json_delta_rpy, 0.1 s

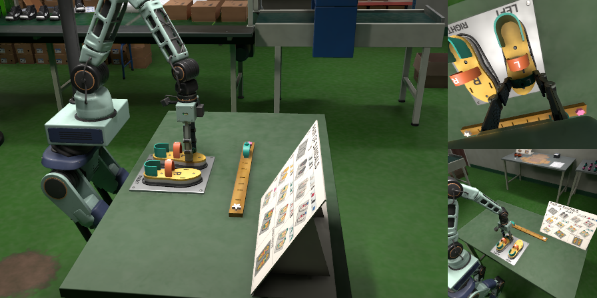R 398 -119 881, 0 0 -100, 0 100 0, 59. Base. Camera 719 -1611 1616, -12 89 -43, 99 13 -3

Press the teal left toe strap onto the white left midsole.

{"arm": {"position": {"x": 0.0, "y": 0.0, "z": -0.5}, "rotation": {"roll": 0.0, "pitch": 0.2, "yaw": 0.0}, "grip": 0.50}}
